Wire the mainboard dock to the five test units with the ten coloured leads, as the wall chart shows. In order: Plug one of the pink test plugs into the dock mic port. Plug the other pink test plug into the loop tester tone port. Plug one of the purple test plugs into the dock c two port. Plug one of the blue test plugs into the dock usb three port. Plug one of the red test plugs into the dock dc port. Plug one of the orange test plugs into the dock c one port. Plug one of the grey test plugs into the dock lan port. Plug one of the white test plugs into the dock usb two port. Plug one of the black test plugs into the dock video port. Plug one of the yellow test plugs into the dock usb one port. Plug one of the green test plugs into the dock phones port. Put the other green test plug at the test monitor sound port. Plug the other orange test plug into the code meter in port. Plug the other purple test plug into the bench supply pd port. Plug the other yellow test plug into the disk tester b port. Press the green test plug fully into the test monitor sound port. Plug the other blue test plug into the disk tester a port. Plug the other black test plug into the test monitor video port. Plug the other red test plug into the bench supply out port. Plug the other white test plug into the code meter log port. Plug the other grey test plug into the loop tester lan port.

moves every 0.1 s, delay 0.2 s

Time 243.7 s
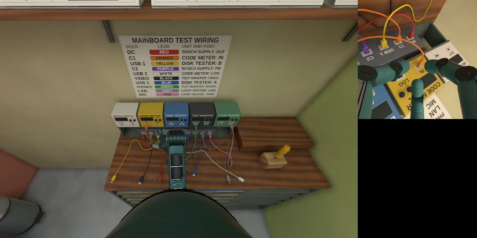C550 R476659347436558550436423508025t500479652i518510653m482511653e503647264 E500550

R528514490498472480500
R533524492491474480500
R538531494485476481500
R541534496480479481500
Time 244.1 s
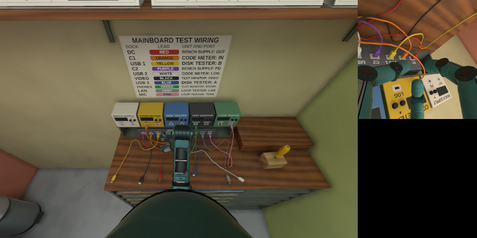C550 R486664343439576525420443479025t500479652i518510653m482511653e505646269 E500550

R540533495477482482500
R537530489474484483500
R532528482472485485500
R525526474471486486500
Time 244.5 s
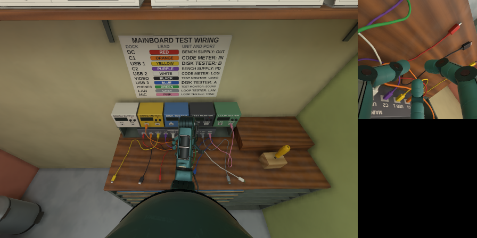C550 R503678340459590485415456470025t500479652i518510653m482511653e507641279 E500550

R519525468471487487500
R514521465472488489500
R511516467474489491500
R507511473478492493500
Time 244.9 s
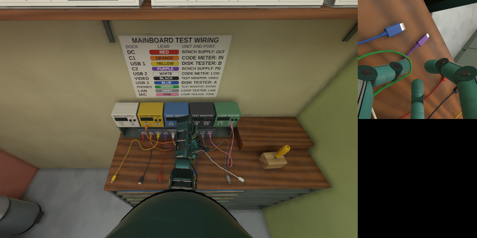C550 R514688328482581443413460470025t500479652i518510653m482511653e506636289 E500550

R503507480484494494500
R501504489491497496500
hold
hold
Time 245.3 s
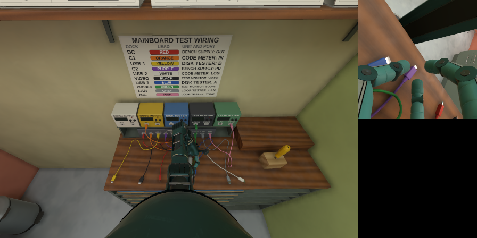C550 R517692317497562422413460472025t500479652i518510653m482511653e504634293 E500550

hold
R495503500
R490506500
R488510501501499500500
R490512501501498500500
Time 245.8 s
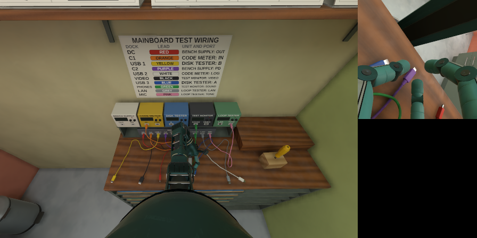C550 R517692317497561421412461473025t500479652i518510653m482511653e503633293 E500550

R493514501
R495514500500499500500
R498511495
R499507491
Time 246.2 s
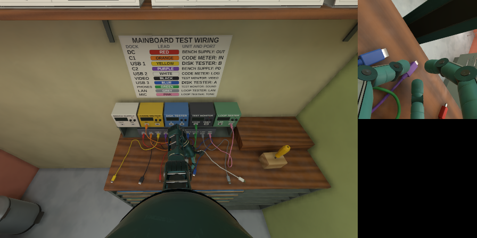C550 R513697317499562421413461470025t500479652i518510653m482511653e501632295 E500550

R500503492
hold
R500501499
hold
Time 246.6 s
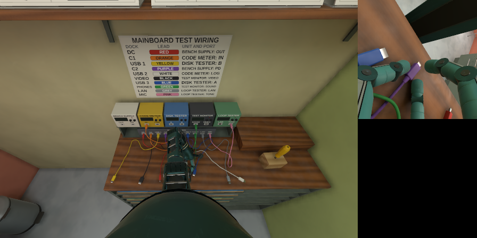C550 R512700314499562421413461470025t500479652i518510652m482511653e501633293 E500550

Rt500502501i498499500m503498500
R500503500t500507501i496497500m505497500
R500505500t500504500
R499505500t500505500i495497500m505497500
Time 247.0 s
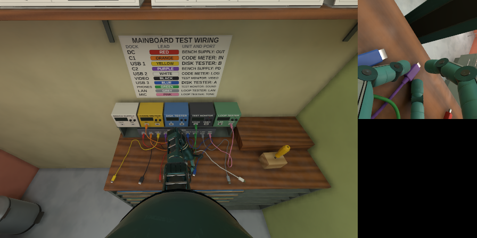C550 R512700314499562421413461470024t500480652i518510652m482510653e501633293 E500550

Rt500499500i495497500m499500500
Rt500501500i498499499m501499499
Rt500502499i497498498m504498498
hold
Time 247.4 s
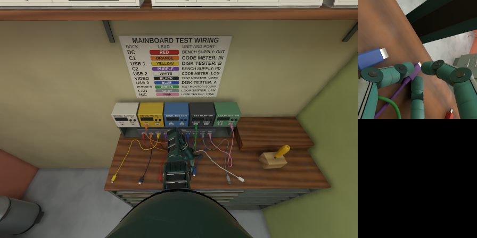C550 R512701315499562421413461470013t500486652i512507653m487508653e501632295 E500550

hold
R499502509507500501500t500505498i496498498m507496497
R499499519513500501500i496498497m508496496
R496491532520500501500
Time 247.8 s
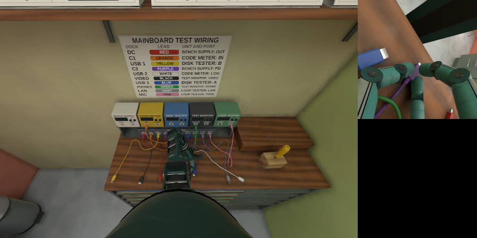C550 R512701315499562421413461470010t500486652i510506651m487508652e501632295 E500550

R491483537522499502500
R476480532518498503500t500503498i502501501m505497497
R461481519510498503500t500505498i501500501m506496497
R450487503500497502500t500503499i503502502m504498498
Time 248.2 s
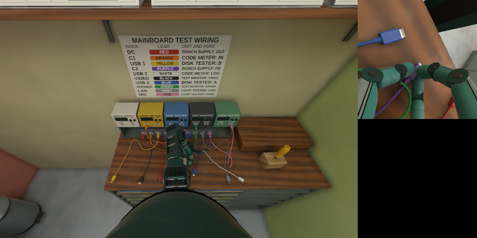C550 R510698326498579438414468461007t500486652i506504648m487507652e500636289 E500550

R446493490492496501500
R450497480486497500500i501501500m505497498
R460498475482498498500t500505498i499500500
R479500474482499496500i498499499m506496497
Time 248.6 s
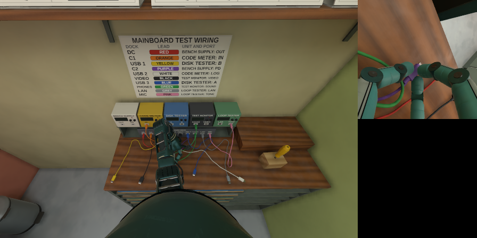C550 R494693330498582443416468456009t500485652i508505650m487507652e493634291 E500550

R495501476484499496500t500506497i497498499m507496497
R502502485490500497500t500505498i499499500
Rt500503498i502501501m504498498
R500500500t500503499
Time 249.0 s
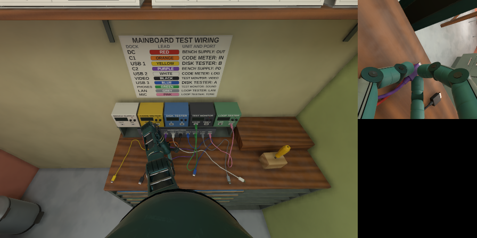C550 R482692318504565424416461463008t500485652i507504649m487507652e486629295 E500550

hold
hold
R497502498
R491505494
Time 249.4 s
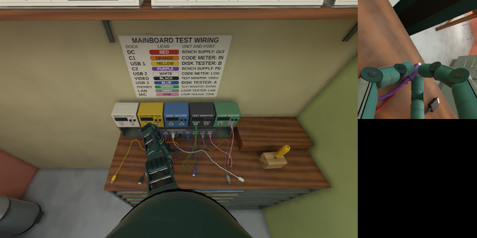C550 R482692316504562422415461464010t500485653i509505650m487507652e485628296 E500550

R488509492499500500500
R489512493
R493512497
R496511499
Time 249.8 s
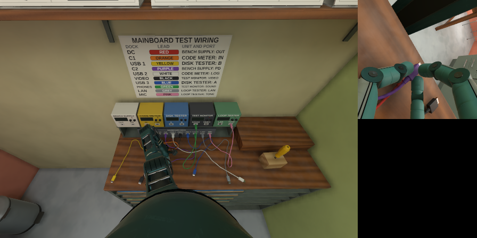C550 R479694314504562421415461464010t500485653i509505650m487507652e483628296 E500550

R499508500
R500506500
R501505500
hold
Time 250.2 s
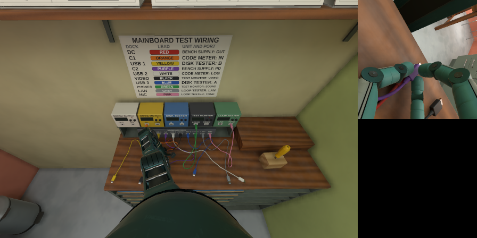C550 R477698313504561421415460465010t500486652i509505650m487507652e481625299 E500550

hold
hold
hold
hold
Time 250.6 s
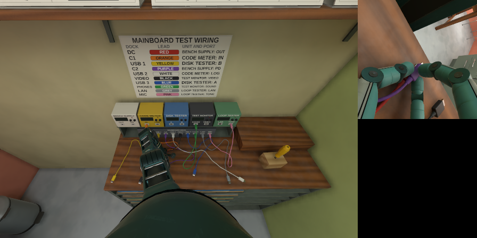C550 R477699313504561421415460465010t500486653i509505650m487507652e481624300 E500550

hold
hold
hold
R495501512508501503500
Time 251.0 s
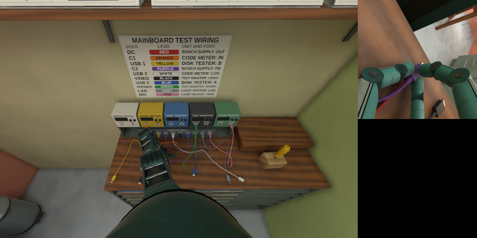C550 R477700313504561421415461465009t500486652i509505650m488507651e481624300 E500550

R490500524515501506500t500503498i499500500
R485496532520502508500t500504498i498499499m504498498
R481490535521505509500t500505497i497498498m506497497
R474480536519512511500t500507497i496498498m508495497
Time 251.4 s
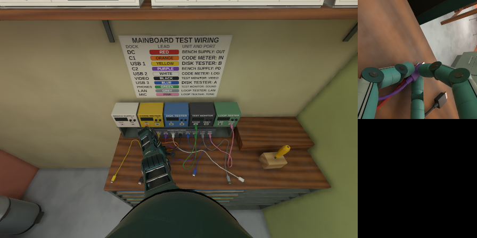C550 R475700318501569428416461461009t500486652i509505650m488507651e482627297 E500550

R467471536517519513500t500506497i498499499m507496497
R464465535513524515500t500505498i501500501m505497498
R464464533510526517500
R466464531507527520500i499500500m507496496
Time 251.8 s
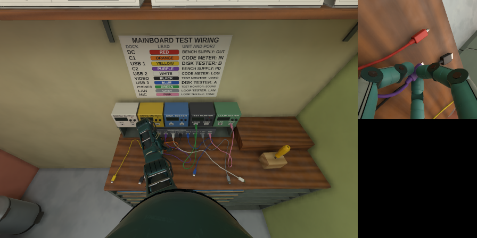C550 R464693333481585450416459463007t500486652i506504649m487507652e484630294 E500550

R468465530506527522500t500507497i498499499m508495496
R471463531505527523500t500508496i497498498m509494495
R472460531505527522500t500509496i496498498m510494495
R475460527502528519500t500510495i496498497m511493493
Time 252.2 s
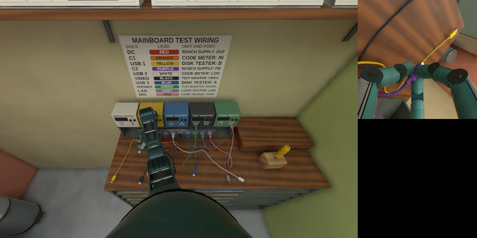C550 R449678346444579475421440489007t500485652i506504649m488507652e487628297 E500550

R477465520499530517500i497498498
R481478511495531514500
R484489504491532511500t500509496i499500500m510494495
R487497500488532510500t500510495i498499499m511493494
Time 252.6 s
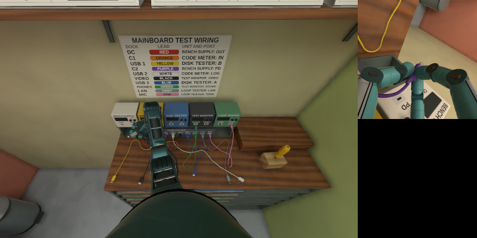C550 R438664357422563501437423511005t500486652i505503648m488507652e489629296 E500550

R490499499488532510500t500507497i502501501m507495496
R492501498488532509500m508495496
R493501498488532509500m508495496
R494501498489531509500t500505497i502501501m506496497
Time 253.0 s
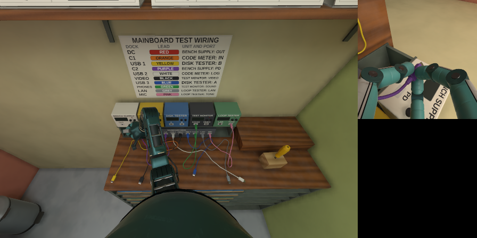C550 R432659360420553530463418544005t500486652i505503648m488507652e490635289 E500550

R496501499489532508500t500504498i502501501m504496498
R498504499489532508500m504496498
R499507499489532508500m504496498
R501511500489532509500m505496497
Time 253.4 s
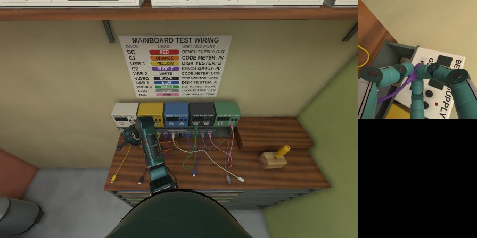C550 R430659360433551555497425566007t500485652i507504649m488507652e489639281 E500550

R504511504489532509500
R507510511489532509500
R507506518491532509500t500505498m505496497
R505504518492531510500m505496497
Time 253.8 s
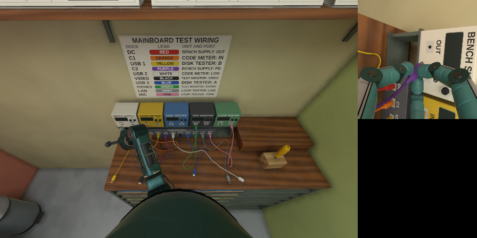C550 R430663361460555573542440568008t500485652i508504649m488507652e488642275 E500550

R504503513492528510500t500506498i499499500m506495497
R503502509493522509500t500505498i500500501m505496497
R502501507496516506500m505496497
R501502504498509503500m505496497
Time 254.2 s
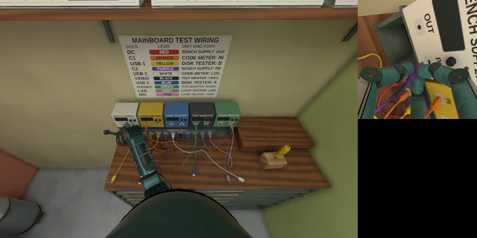C550 R433665367486562577575456549008t500485652i508504649m488507652e486641276 E500550

Rm505496498
R500500500500501500500
hold
hold
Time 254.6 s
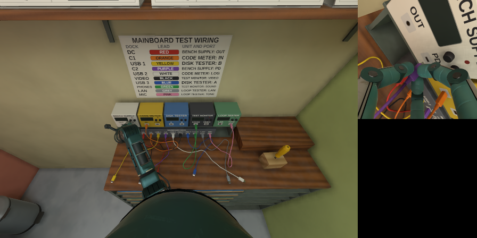C550 R434666369494564576584462539009t500485652i508504650m487507652e484640277 E500550

hold
hold
R500499504497504500500t500504498i500500499m505496497
R500499508495507500500
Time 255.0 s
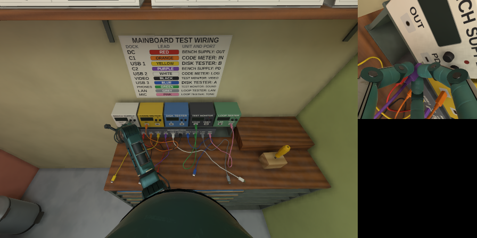C550 R434666369494564576584462538009t500485652i508504650m487507652e484640277 E500550

R499499508
R500501505498502499500
R500500503
R500499503500500500500
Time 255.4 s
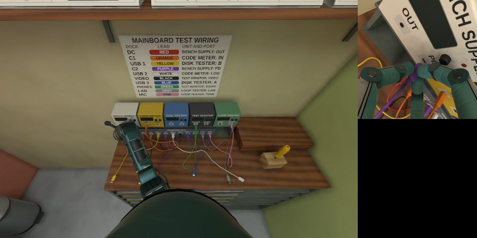C550 R434666371499567574586463535008t500485652i507504649m487507652e482638280 E500550

R500500503t500506497m506495496
R500500504t500507497i499500500m508494495
Rt500508497i499499500m509493495
Rt500508496i498499499m510493494
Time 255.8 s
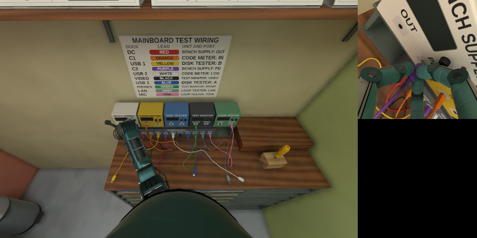C550 R434666372499568573586463535007t500485652i506504649m488507652e481637281 E500550

Rt500510495i497498498m511492493
Rm511492493
Rm511491493
R500500501m511491493
R500500498m511491493
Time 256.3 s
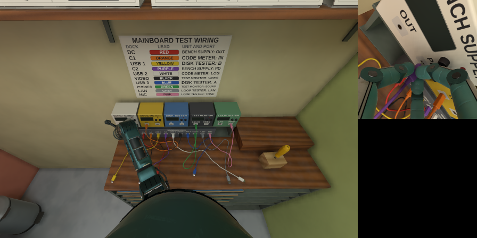C550 R434666373499568574586463535006t500486652i506503648m488507652e481637282 E500550

R500500496m511491493
R500500495t500507497i501500501m507493496
Ri502501501m507493495
Rm508493495
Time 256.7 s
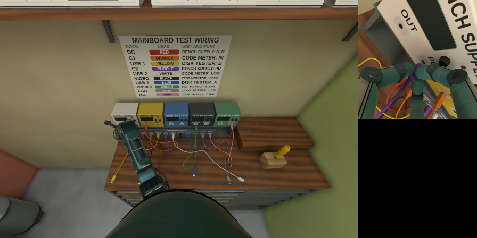C550 R434666371499568573586463535006t500486652i505503648m488507652e482638280 E500550

Rt500505498i503501502m506494497
Ri501501501m505495497
Rm505495497
Rt500505498m505495497
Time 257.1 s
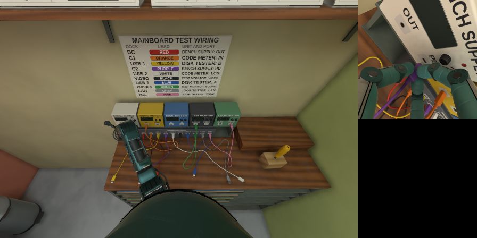C550 R434665371499568573586463535008t500485652i507504649m488507652e482638280 E500550

R500500500501500500500m505495497
R500502500505499500500m505495497
R500504499509499500500m505495497
R500503500508499500500m505495497
R500501502m505495497
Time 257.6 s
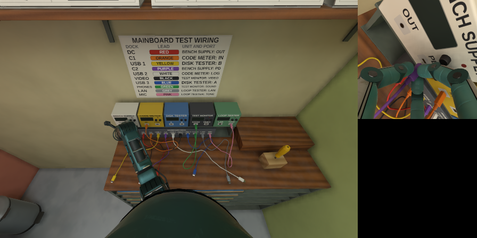C550 R434666371499567574586463534008t500485652i508504650m488507652e482639279 E500550

R500500503m505495497
R500500503m505495497
R500500503m505495497
Rm505495497
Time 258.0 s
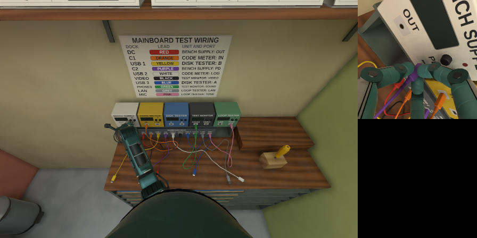C550 R434666372498561580586460532008t500485652i508504650m488507652e483640277 E500550

R500499502m505495497
Rt500506497i499499499m506494496
R500500502m505494497
Rm506494496
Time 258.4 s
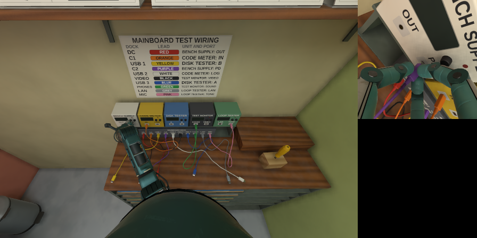C550 R434666372498561579586460532008t500485652i508504650m488507652e483640277 E500550

Rt500507497i498499499m508493496
Rt500508496i497498498m509492494
Rt500509496i495497497m510491493
R500500500t500510496m511490493
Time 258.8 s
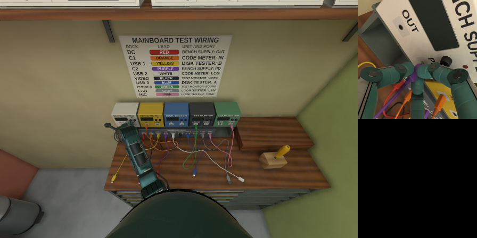C550 R434666372498561579586460532008t500485652i507504649m488507652e483640277 E500550

R500500499m511491493
Rm510491494
R501500500t500507497i501500500m507493496
R501500501m507493496
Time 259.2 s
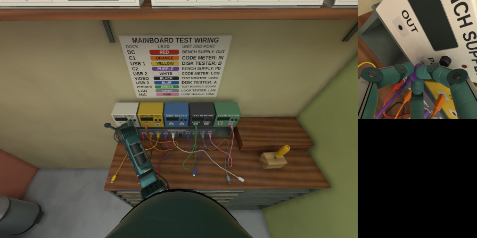C550 R434666372498560580586460532006t500486652i506503648m488507651e483640277 E500550

Rm507492495
R500500502t500506497i501501501m506494496
R500500503t500505497i502501501m505495497
Ri501501501m505495497
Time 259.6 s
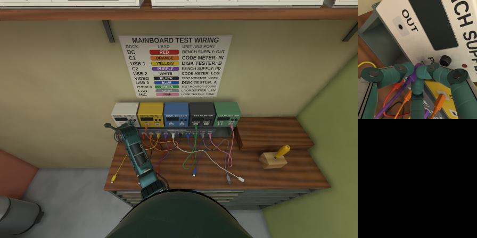C550 R434666372498561579586460532007t500486652i506504648m488507652e483640277 E500550

Rt500506497i499500500m506494496
Rt500507497i498499499m507493496
Rt500508497i496498498m508492495
R500499502t500510495i494497496m511490493
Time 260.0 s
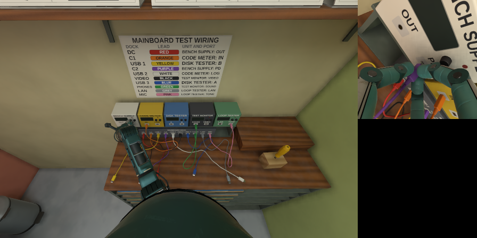C550 R434666373498561579586460532008t500485652i507504649m488507652e483640278 E500550

R500498503501500500500t500514494i490494494m515488490
R500498504502500500500t500514493m516488489
R500499504503500500500i492495495m516488489
R500501505504500500500i493496496m516487490
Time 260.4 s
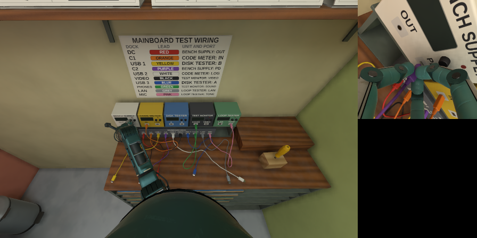C550 R434666373498561580586460532006t500486652i505503648m488507651e483640278 E500550

Ri494496496m515487490
R501501504502500501500m515487490
Rm515487489
Rm515487489
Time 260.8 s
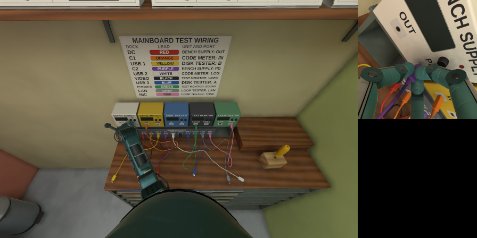C550 R434666374498557582586459531005t500486652i504502648m488507651e483640277 E500550

Rm515487489
R500500505501500500500t500518491i490494493m520484486
R500501505504500500500t500519490i489493492m521484485
R501502506507500500500m521483484
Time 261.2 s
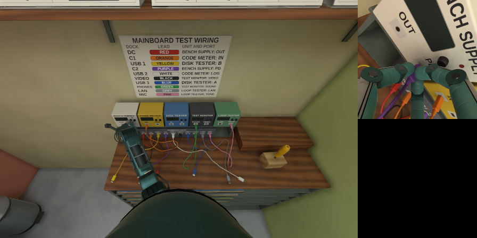C550 R434666373498557582586459531005t500486652i504502648m488507651e484640277 E500550

R501502508509500500500t499519489m521483484
R501502509509501500500m521483484
R501501510t499519489i490494493m521483484
R500501511t499518490m520483485
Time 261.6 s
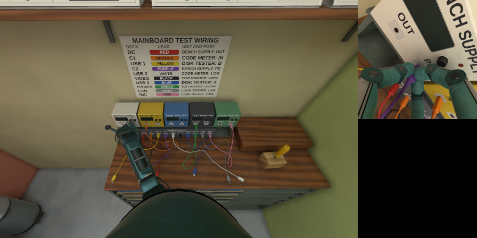C550 R434666374497549587586457527003t500486652i503502647m488507651e485642275 E500550

R501500511501500500500t499518490i491494494m520483484
Rt499518490i492495494m520482484
R501501507t499518490i492495495m520482484
Rt499518490m520482484
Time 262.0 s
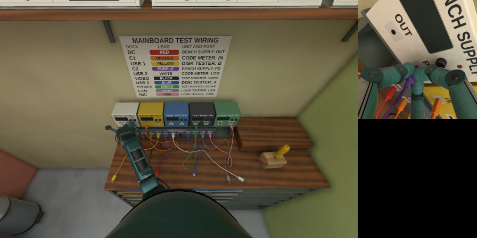C550 R434666375498547588586456525003t500487652i502501647m488507651e485642274 E500550

R501501505t499516491i495497497m518483486
R501501500t499515492i497498498m516484488
R501500496t499514493i498499499m515484489
R501500496t499514493i499499499m514485489
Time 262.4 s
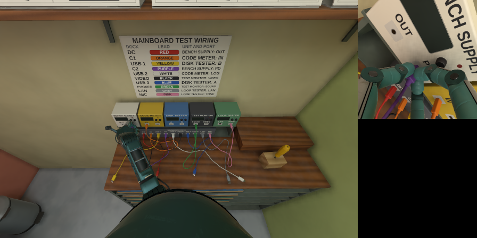C550 R434666375498546589586456525003t500486652i503501647m488507651e485642274 E500550

Rt499510495i504502503m510488493
Rt499509495i506503503m509489493
Rt499511495i504502503m510488493
Rt499512494i494497496m513488491
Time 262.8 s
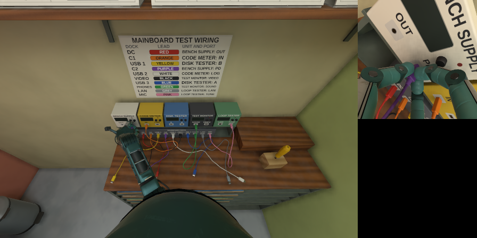C550 R434666373498546589586456525005t500486652i504502648m488507651e486643271 E500550

Rt499514493i491495494m514487490
R500500498t500508496i497498498m508492495
R500500501t500501499i504502502m501499499
R500500502t500499500i505503503m499500500
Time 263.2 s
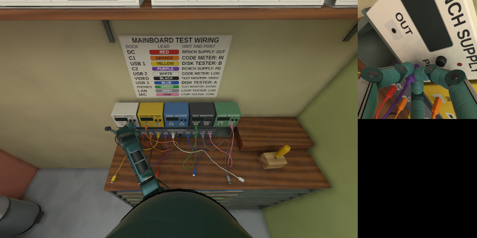C550 R434666373498546589586456525004t500486652i503501647m488507651e485643271 E500550

R500500500t500498500i506503503m499501500
R500500498t500498500i505503502m498501500
R500501497t500498500m498501500
R500501495t500497499i503502500m498501499
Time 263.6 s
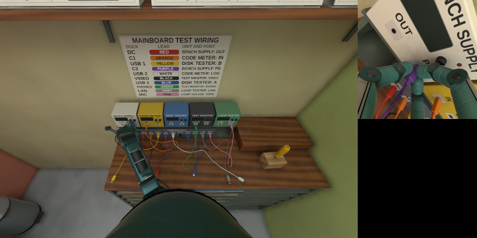C550 R434666374498546589586456525010t500483653i507504650m486508652e485642272 E500550

R500500492t500498500i504502500m498501500
R500499492i505503501
R500499495i505503502
Ri504502502m499501501
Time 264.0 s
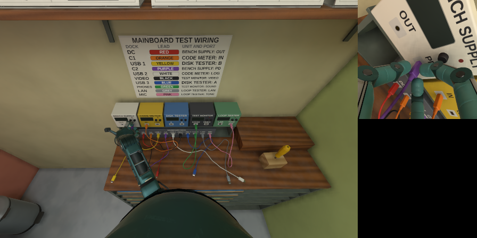C550 R434666371498546589586456525017t500480652i511507650m485509651e486643270 E500550

Ri503502501
Ri502501501
R500497498t500497500i504502500m497502500
R500489491
